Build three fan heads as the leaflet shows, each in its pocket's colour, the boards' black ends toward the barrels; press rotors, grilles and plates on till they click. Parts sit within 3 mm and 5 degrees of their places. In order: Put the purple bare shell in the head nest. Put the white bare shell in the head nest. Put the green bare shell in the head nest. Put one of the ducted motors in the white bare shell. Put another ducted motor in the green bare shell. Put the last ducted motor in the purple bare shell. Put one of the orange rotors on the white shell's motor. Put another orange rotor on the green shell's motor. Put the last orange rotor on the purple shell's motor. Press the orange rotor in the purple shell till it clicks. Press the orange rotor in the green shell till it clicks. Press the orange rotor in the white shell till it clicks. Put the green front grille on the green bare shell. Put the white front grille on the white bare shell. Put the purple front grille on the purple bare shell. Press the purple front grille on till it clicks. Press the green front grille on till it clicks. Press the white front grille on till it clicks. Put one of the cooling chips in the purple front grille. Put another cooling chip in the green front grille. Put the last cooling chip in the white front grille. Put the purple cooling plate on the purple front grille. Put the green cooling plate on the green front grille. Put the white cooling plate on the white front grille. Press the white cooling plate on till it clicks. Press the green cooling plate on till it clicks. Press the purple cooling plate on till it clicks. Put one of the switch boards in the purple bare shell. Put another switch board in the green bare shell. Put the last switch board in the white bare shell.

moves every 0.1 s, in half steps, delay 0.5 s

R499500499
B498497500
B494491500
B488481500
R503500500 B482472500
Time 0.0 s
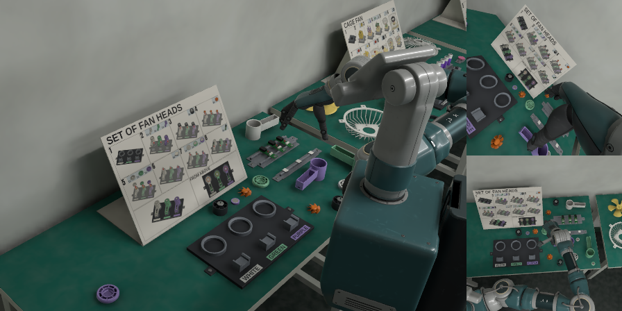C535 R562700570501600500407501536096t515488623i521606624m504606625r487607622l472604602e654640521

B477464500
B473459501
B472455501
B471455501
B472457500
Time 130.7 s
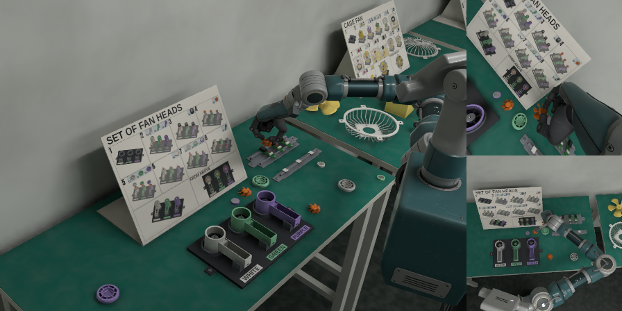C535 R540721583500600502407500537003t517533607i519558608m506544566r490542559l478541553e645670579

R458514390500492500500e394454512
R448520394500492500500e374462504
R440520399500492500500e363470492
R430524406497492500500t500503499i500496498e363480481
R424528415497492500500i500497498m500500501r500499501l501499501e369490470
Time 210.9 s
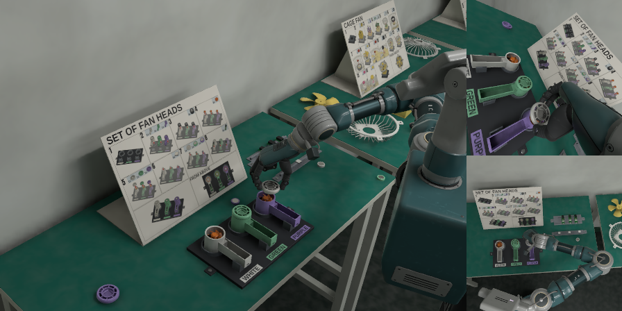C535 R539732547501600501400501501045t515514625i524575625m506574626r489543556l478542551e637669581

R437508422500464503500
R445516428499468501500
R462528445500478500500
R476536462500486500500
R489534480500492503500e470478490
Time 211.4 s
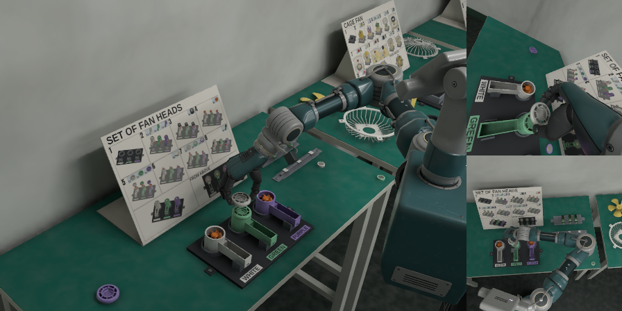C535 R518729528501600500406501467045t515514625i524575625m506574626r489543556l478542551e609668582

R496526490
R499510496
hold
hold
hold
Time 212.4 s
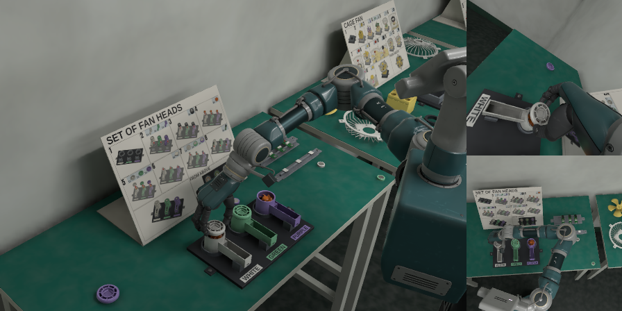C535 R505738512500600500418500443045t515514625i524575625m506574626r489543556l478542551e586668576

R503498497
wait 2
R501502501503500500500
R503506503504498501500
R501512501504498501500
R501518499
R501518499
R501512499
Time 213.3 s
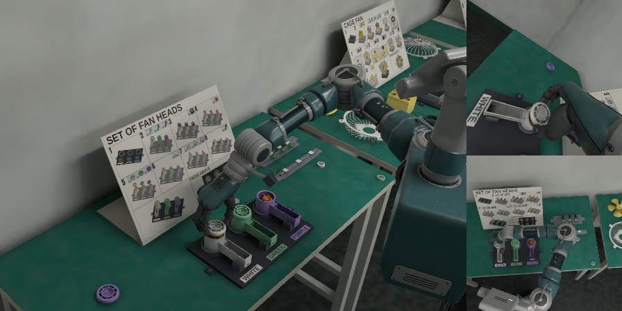C535 R505738512500600500417500444045t515514625i524575625m506574626r489543556l478542551e587668576

R501504499
hold
hold
Rt500506499i499497500m500497499
Rt500499500i500499500m500499500
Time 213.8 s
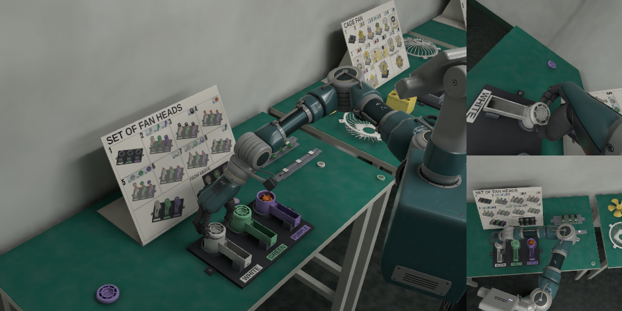C535 R505742513500600502418501443045t515514625i524575625m506574626r489543556l478542551e586670576

Ri500501500m500501500
Rt500499500i500502500m500502500
Rt500499500i500503500m500503500
Rt500498500i500503500m500503500
Rt500493500i500508500m500510500r500498504l501498502
Ri500509500m500510500r500499503l500499503
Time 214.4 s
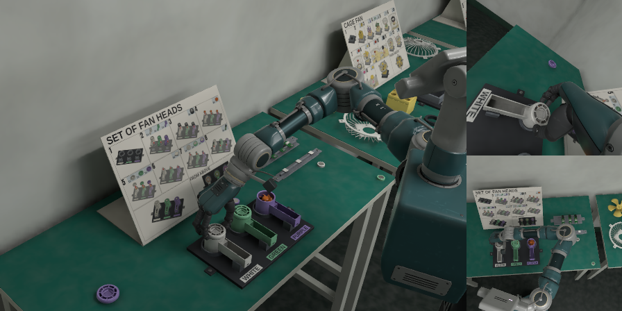C535 R505742513499600502418501443046t515514625i524575625m506575626r489543556l478542551e586670576

Rt500496500r500498506l501498505
Rt500499500l500500504
R500496497i499501500r500500504l500500502
R500488497r500500502l500500502
R501474496r500500502
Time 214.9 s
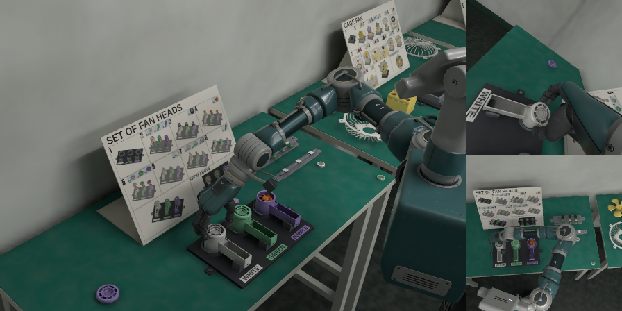C535 R505742513499600502418501443053t515511625i524579625m506579626r489543556l478542551e586670576

R500460494r500500502
R487454487500504500500r500500502l501500501
R469454474500508500500
R449466460500512500500e444480471
R431480447500518500500l500499501
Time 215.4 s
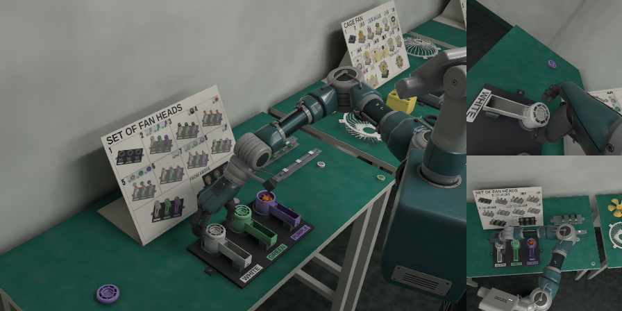C535 R505741513500600502418501443067t515506625i524587625m506588626r490541563l478540557e586670576

R422496439500520500500
R417508436500522500500
R415514435500522500500
R415518435500522500500
R415522435500522500500e423516419
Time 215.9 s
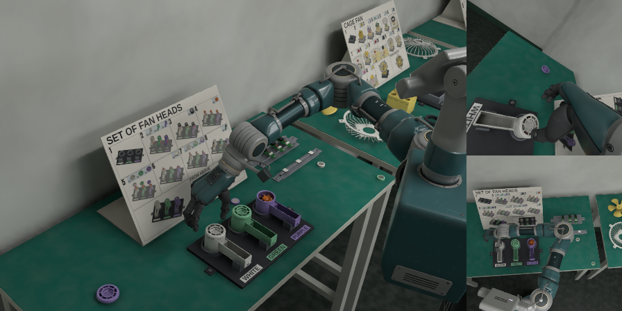C535 R499731509499600502415501447067t515506625i523588625m506588626r490541566l479540559e581665573

R414526436499524501500e425516413
R414528436500524503500
R417530436500522503500
R421534440500520500500
R428538447500518500500
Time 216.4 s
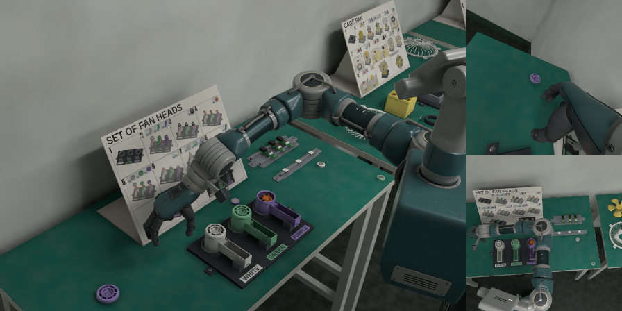C535 R478733493501600502407501464067t515506625i523588625m506588626r490541566l478539560e559667557

R442540456501516501500
R456542467500512503500e482546425
R475538480500508503500e489548446
R489534491e497540469
R496522499e501526484
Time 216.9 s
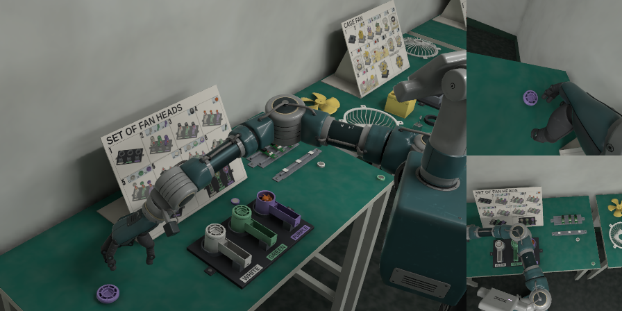C535 R458739479501600501402501481067t515506625i523588625m506588626r490541566l478539560e542673533

hold
hold
hold
hold
hold
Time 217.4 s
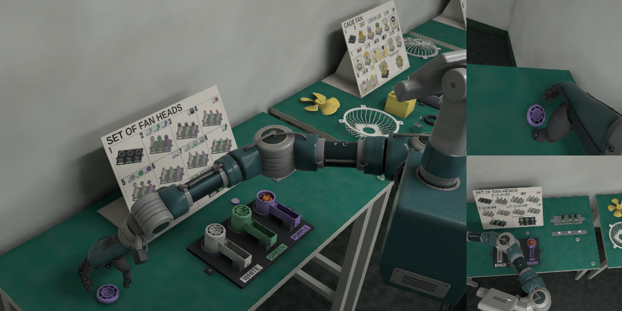C535 R445749470501600501400501492067t515506625i523588625m506588626r490541566l478539560e538683517

R503500500
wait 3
R503504500
R501512501501502501500e503518494
R501518501e503526492
R501518499e504526490
R501514499
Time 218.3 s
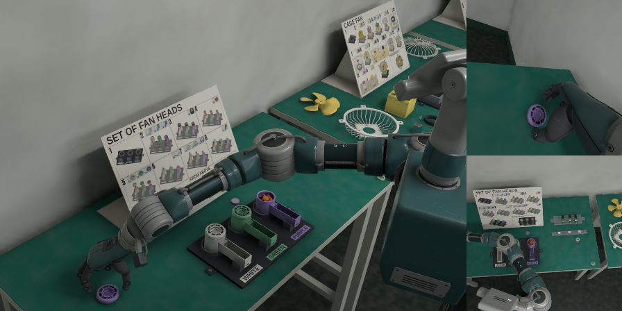C535 R445751471500600501400500492067t515506625i523588625m506588626r490541566l478539560e538685517

R501512499
hold
hold
hold
R501500499t500502500i500498500m500497500
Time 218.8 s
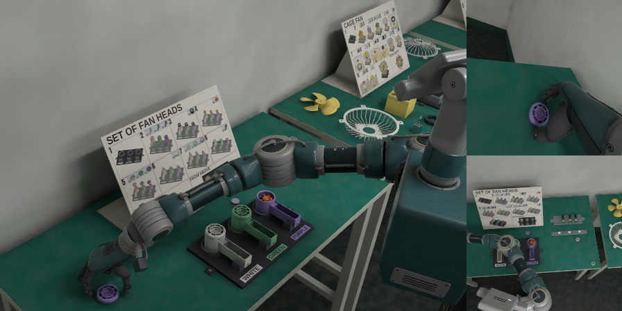C535 R445754471500600502400500493067t515506625i523588625m506588626r490541566l478539560e539688516

R501502499t500504500i500495500m500495500
R501504499
Rt500504500i500495500m500495500
Rt500504500i500495500m500494500
Rt500504500i500495500
Rt500504500i500495500m500494500
Rt500504500i500495500m500494500
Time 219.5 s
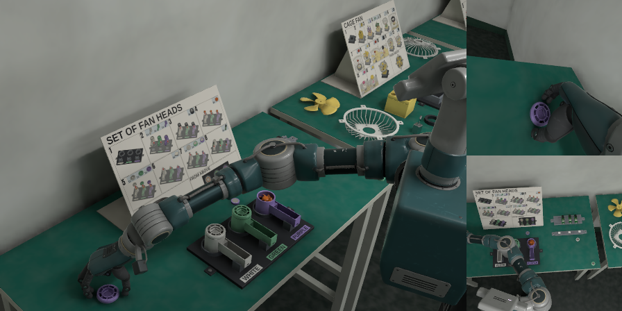C535 R445756471500600502400500492064t515507625i523586625m506586626r490541566l478539560e539690515

Rt500504500i500495500m500494500
R504498499t500502500i500499500m500498499
R504492499t501507499i500498499m500497498r500500499l501501499
R503482500t501512498i500496499m500496498r500500497l501501497
R507470504t501513498m500495499
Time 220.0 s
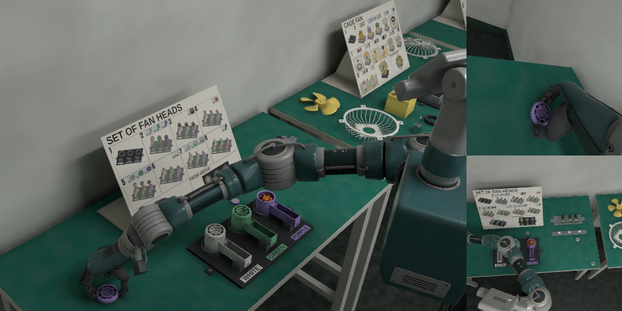C535 R444756471500600502400500492049t515513625i523578626m506578626r490541566l478539560e539690515

R514464509i499493500m500493499r500500497l501500497
R527460521i499493499r500500497
R538460530l500500498
R552462544t500512499r500500497l500500498e525478579
R561464553e531476585
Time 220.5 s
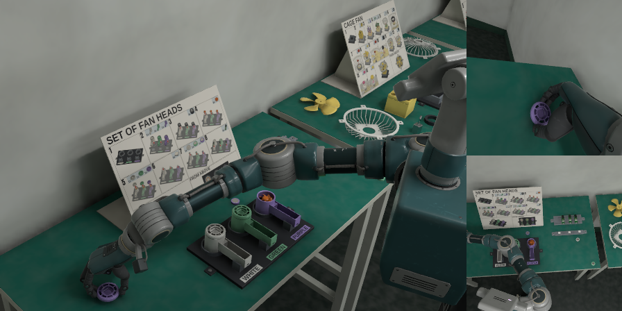C535 R445754471500600502400500492046t515515624i524576625m506576625r490541564l479540558e539689516

R572468561r500501497l500501498e541476592
R579470565
R585472571501498499500
R587472574r500501498l500501498
R587476574e576482585
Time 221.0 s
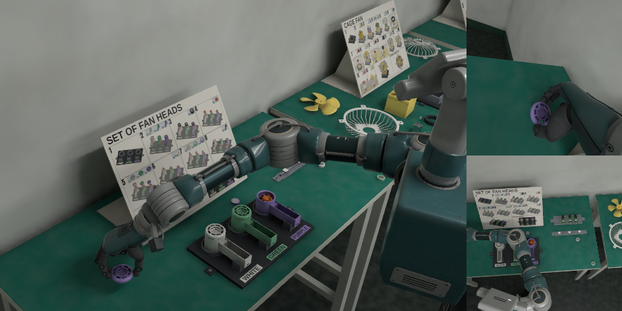C535 R452746477499600502400499493046t515514624i524575625m506575625r490540560l479540554e542684529

R587476574e582480580
R587478574e585478574
R587480574
R587482574
R589480575501500499500
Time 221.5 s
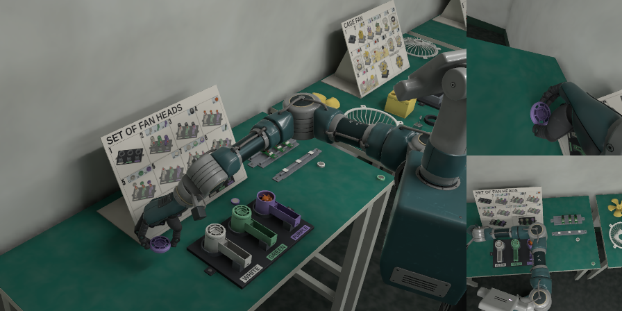C535 R472738495499600502400499492046t515514624i524575625m506575625r490542557l478541552e556679554

R589484575
R589484575e616482540
R587486574e619480532
R587488574e624482523
R589494575
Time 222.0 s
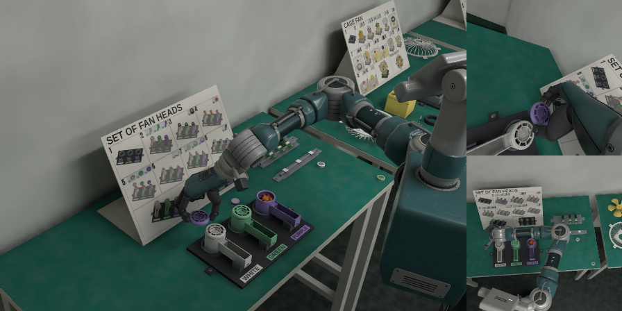C535 R494733514499600502400500492046t515514624i524575625m506575625r490542556l478542551e579675572

R587496574
R583506570
R575516561
R556530548
R538538530
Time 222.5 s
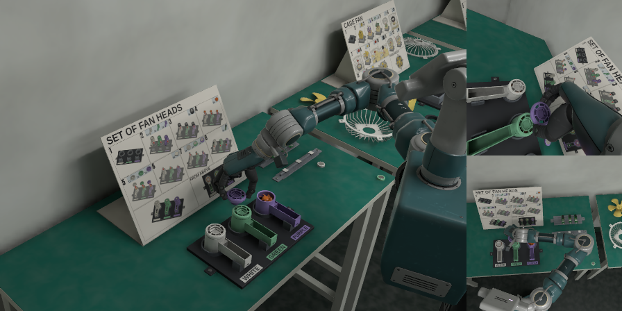C535 R517729534500600502400500492046t515514624i524575625m506575625r490542556l478542551e610671582

R520536514
R508528506
R503514500
hold
hold
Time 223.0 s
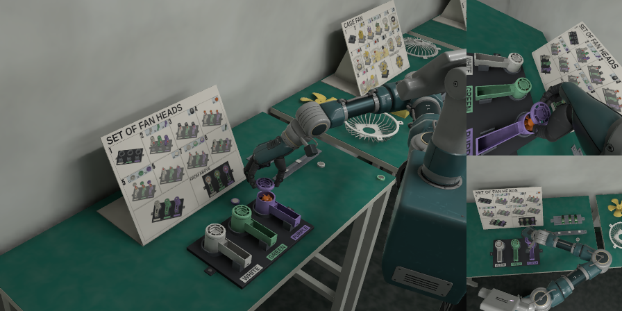C535 R538733551500600501400500492046t515514624i524575625m506575625r490542556l478542551e638670581

hold
hold
hold
R499498496
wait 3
R500502497499500501500
R500506497497498500500
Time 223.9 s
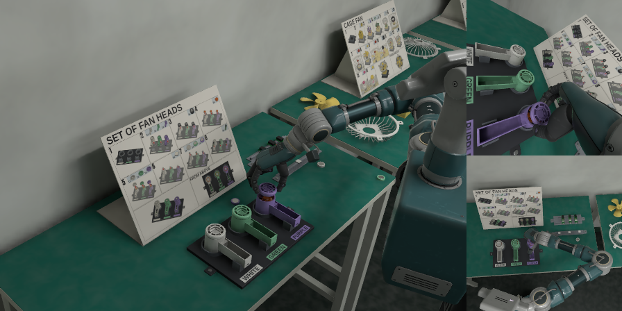C535 R540738553500600502400501492046t515514624i524575625m506575625r490542556l478542551e640671580

R503514497496498499500
R501520496
R501520496
R500514497
R501506499
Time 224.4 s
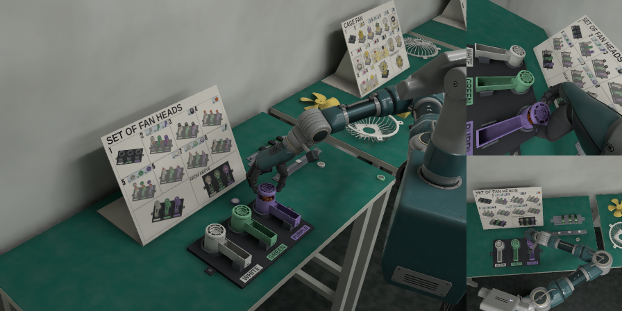C535 R539738553500600501400500492046t515514624i524575625m506575625r490542556l478542551e640671580

hold
hold
Rt500510499i500496500m500496499r500501500
Rt500503500i500499500m500499500
Rt500499500i500501500m500501500r500499500
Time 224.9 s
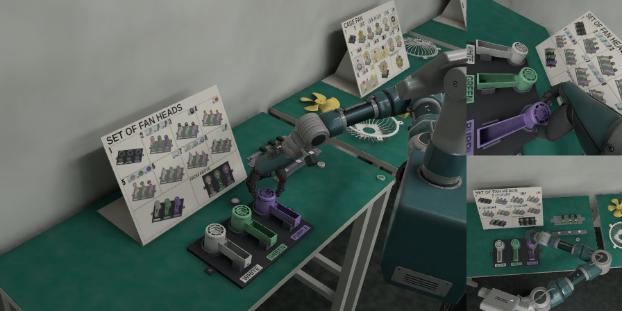C535 R540742553501600499400501491046t515514624i524575625m506575625r490542556l478542551e639671580

Rt500499500i500501500m500501500r500499500
Rt500498500i500502500m500502500
Rt500498500i500502500m500502500
Rt500495500i500506500m500507500r500500501l500499501
Ri500507500m500508500r500498503
Rt500498500i500506500r500499506l501498505
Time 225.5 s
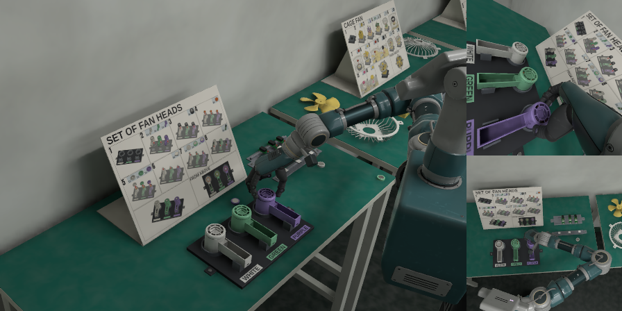C535 R540742553501600499400501491048t515513625i524576625m506576626r490542556l478542551e639671580

Rl501499504
Rr500500503
R500494497r500500502l500501503
R500484497r500500502
R503474497r500500502l500500502
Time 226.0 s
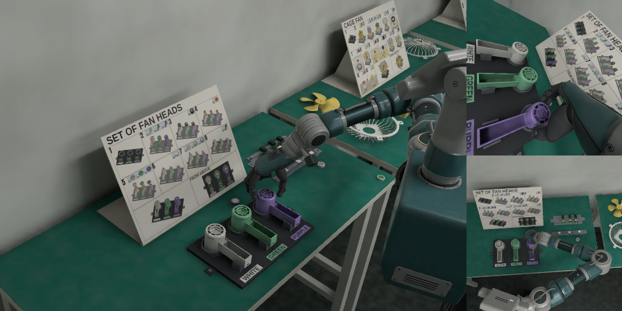C535 R540742553501600499400501491059t515508625i524582626m506583626r490541557l478541552e639671580

R504468499r500500502l500500501
R506472500503500500500r500500502
R506480500504498501500l500500501
R504490499
hold
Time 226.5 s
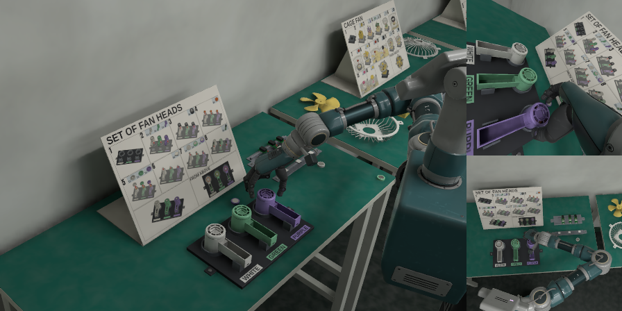C535 R539741553501600499400501491062t515508624i524585626m506585626r490540564l478540557e639671580

Rl501499501
hold
hold
Rt516507501i500510499m500504500r500500501
Rt543531494i501528494m500516501r499500517l500499504
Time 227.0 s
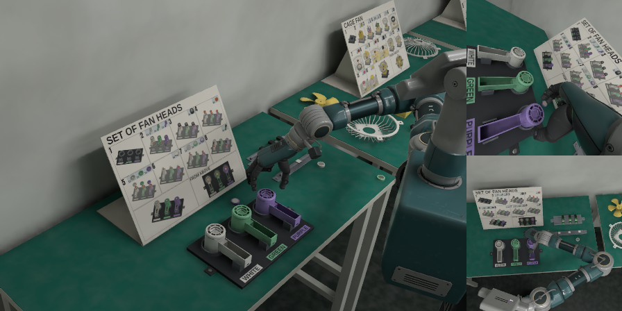C535 R540736553500600501400500491062t515508624i524585626m506585626r490540566l478540559e642670580

Rt553555477i502544482m499540496r496527548l496507529
Rt535570460i502542477m498556481r493579545l487541544
Rt500566455i501524483m498546476r494597513l479577521
Rt484542472i500509492r496572482l483570496
Rt489516489i500505494m500505495r500520489l496540482
Rt497499502i497494506m500491508r500502498l500512491
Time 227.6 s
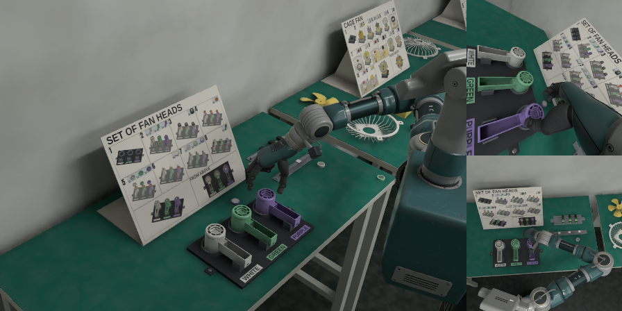C535 R540735553500600501400500491060t548526623i525606622m506597627r490539579l480538564e642670580

Rt496486510i491464524m499452522r501480511l502496503
Rt487473513i491430527m500409502r504431509l506461516
Rt476461507i495425515m502413466r506409474l515427498
Rt469459495i500447500m503449453r506433450l516433469
Rt477473493r502476456l504462461
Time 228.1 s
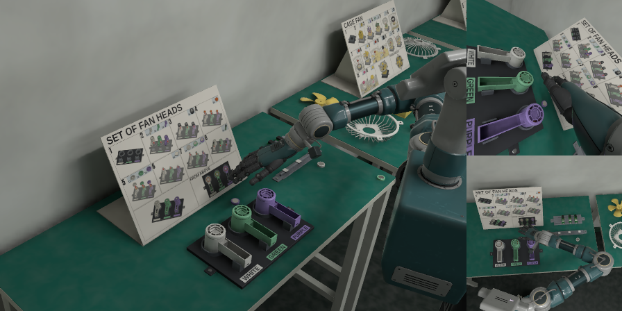C535 R540735553500600501400500491029t561601576i526640600m504650605r483637605l459619589e641670580

Rt487484494m500497491r501497482
Rt493495497i500499500m500499494r500500494l503499493
Rt497499498l502500495
R500506497t499500498l501501496
R500514497t499500498i500499500
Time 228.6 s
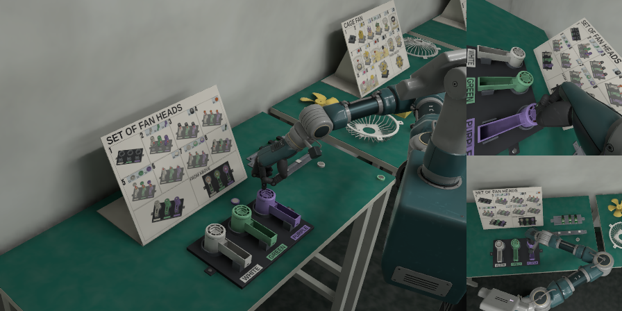C535 R540735553500600501400500491000t536561587i516558627m506547587r489543586l472547587e642670580

R501520496t499500499
R501522496
R501522499
R500522497
R500522497
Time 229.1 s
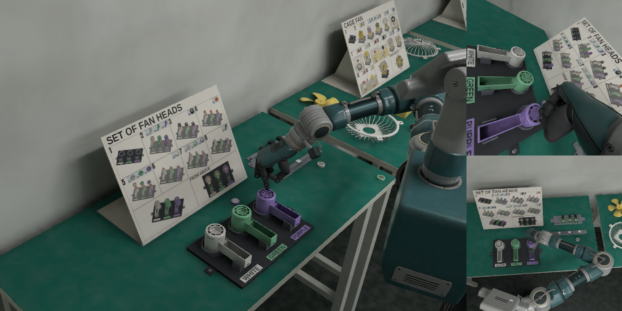C535 R540736553500600501400500491000t522544582i517549625m506544574r490540566l478538561e641670580

R501520496
R503526497
R506530497500502497500
R506530497i499503501
hold
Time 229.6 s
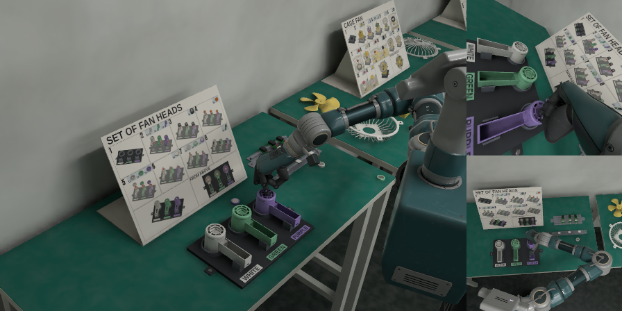C535 R540742553500600501400500490000t521544580i518546624m506543574r490540566l478539560e640671580

hold
Ri499505502
R510528496i499506502
R510520496i499507502
R510510496i499508503
R507494496i499508503
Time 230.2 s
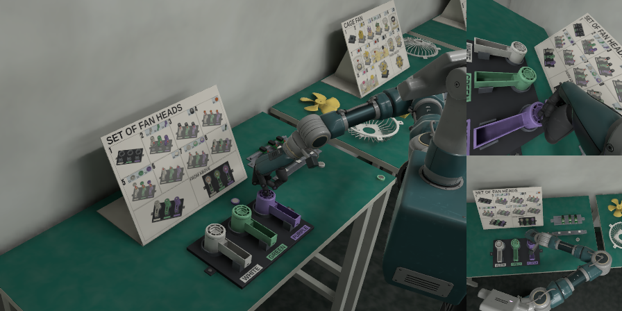C535 R539742553498600501400498491000t521543580i518542623m506544574r490540566l478539560e639671580

R503476494i499508503
R487464479i498508502
R472462460i500499500
R452476440i500496499e435500514
R442490430i501495499e414502512
R441500429
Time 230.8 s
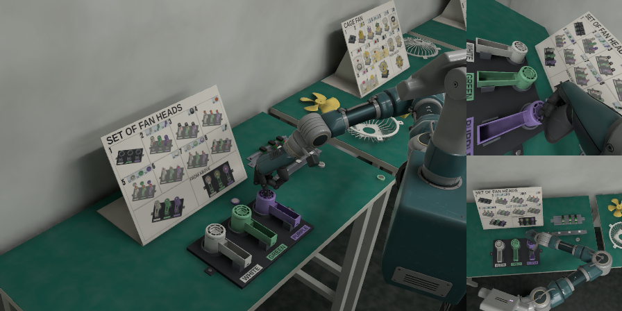C535 R540742553500600501400500491000t521544581i517549625m506544574r490540566l478539560e640671580

R449508438
R466518455500500500500
R482528473
R494530489
R499526496
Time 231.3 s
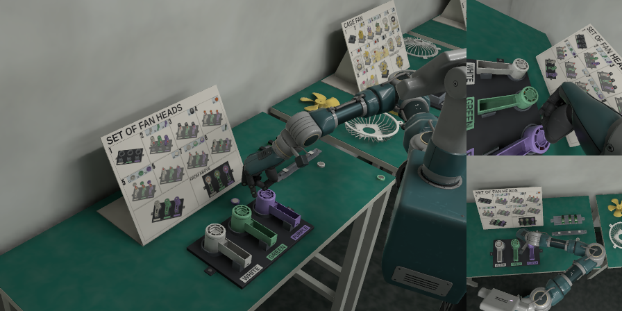C535 R530736541500600501400501491000t521544581i517549625m506543574r490540566l478539560e628671582

R501520499
R503522497
R504528499i500501500
R506532497
R508530497i499505502
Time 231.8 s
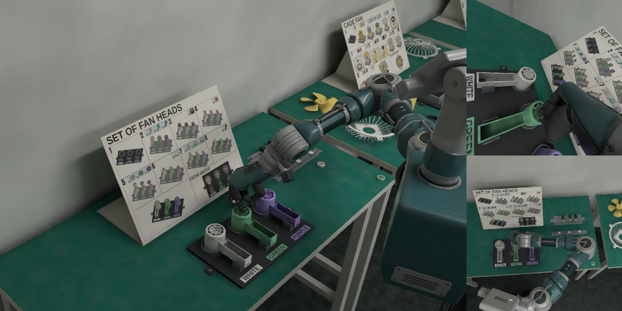C535 R523741534501600501400501491000t521544581i517548625m506543574r490540566l478539560e614675582

R511530497
Ri498508503
hold
R511528497
R510522499i498510503
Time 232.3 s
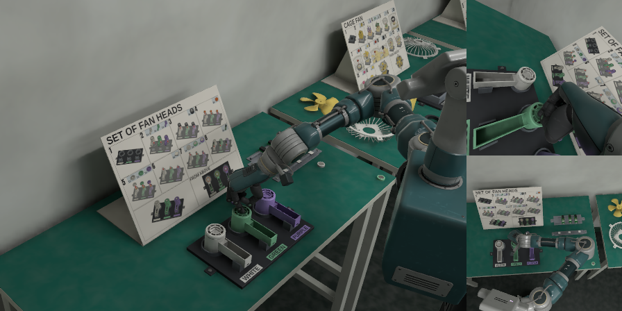C535 R522742534498600501400498491000t521544581i518542622m506543574r490540566l478539560e613676582

R508512497i498510503
R507494499i498510503
R503476494i498508502
R487464479i498508502e484486501
R472462460i500501500e453486496
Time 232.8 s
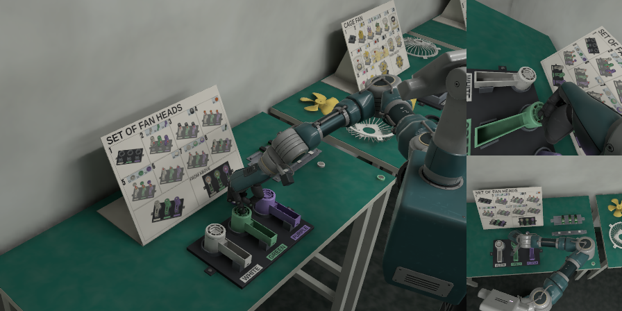C535 R522742534499600501400499491000t521543580i518543623m506543574r490540566l478539560e613676582

R455476440i500499500
R444490429
R442502428
R449508438
R468518456
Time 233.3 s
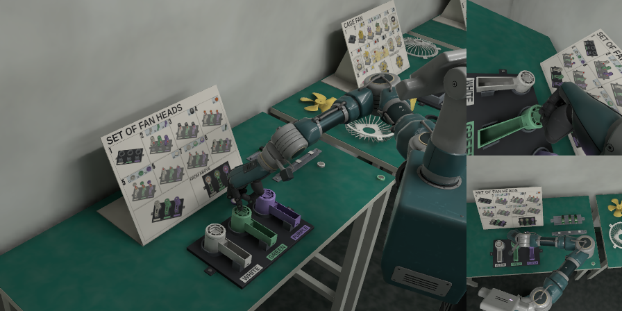C535 R522738532500600501400500491000t521544581i517549625m506543574r490540566l478539560e612675582

R483528474
R494530489
R499524496
R500520497e500504500
R501522499
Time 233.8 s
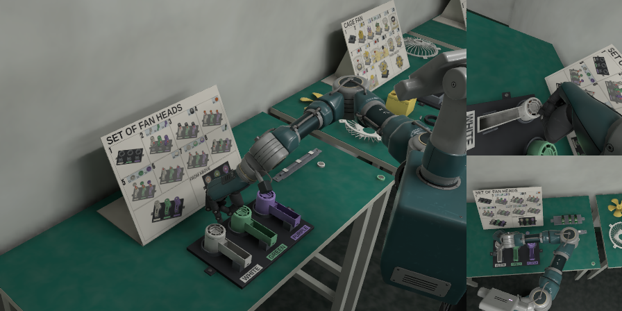C535 R508737516501600501400501491000t521544581i517548625m506543574r490540566l478539560e591676577

R504528499
R506532497
R507532499
Ri499505502
Ri499506502
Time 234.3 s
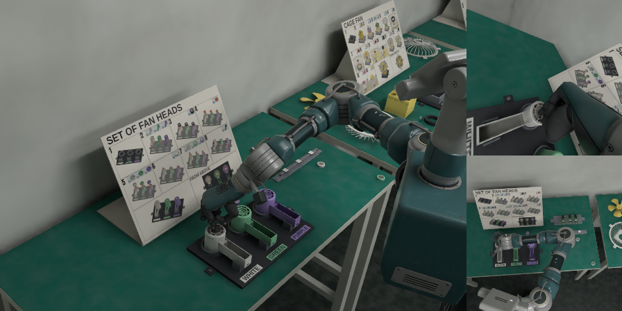C535 R506742514499600501400499491000t521544581i517546624m506543574r490540566l478539560e587679575

Ri499507503
R511528497
R511522497i499508503
R511512497
R510496496
R506476497i498509503
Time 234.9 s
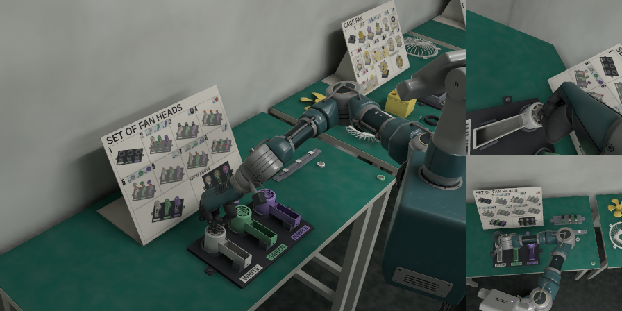C535 R505742514498600501400498491000t521544580i518543623m506543574r490540566l478539560e586680575

R503456497
R503444497i500499500
R504454496i501495499
R503470497e504480504
R501486499
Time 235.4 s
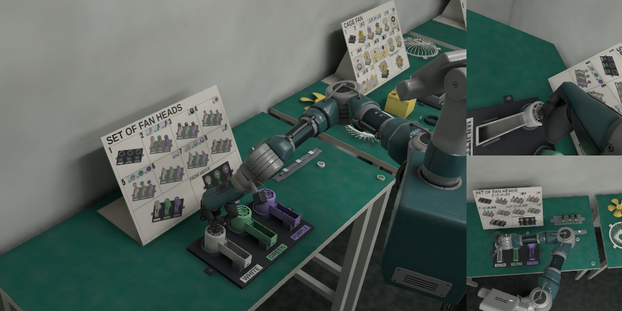C535 R506742514500600501400500491000t521544581i518547624m506543574r490540566l478539560e587679575

hold
hold
hold
hold
hold
